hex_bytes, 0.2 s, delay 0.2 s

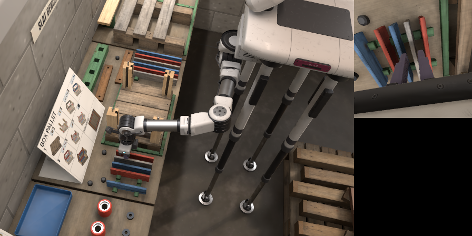R -44 1485 847, 1 100 0, 17 0 99, 20. Base. Camera 1583, 10 81 58, 99 -12 0

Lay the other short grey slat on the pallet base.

6D180483F800800800D1B800800800
